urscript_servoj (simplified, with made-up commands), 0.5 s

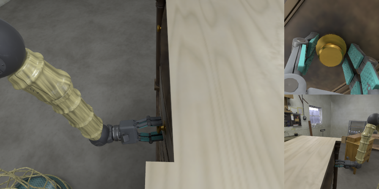R joints 134 30 -26 120 -160 -84 59, 596 -764 84, 50 -86 1, -41 -25 -88, 57. Torso joints 761. Camera 288 -892 772, 51 30 -81, 43 -90 -6
servoj([2.3302, 0.5310, -0.4612, 2.0863, -2.7843, -1.4620, 1.0335])
rq_move(125)
set_torso([0.761])

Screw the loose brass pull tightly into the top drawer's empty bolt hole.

servoj([2.1054, 0.1984, -0.6442, 2.0842, -2.6445, -1.2900, 0.4272])
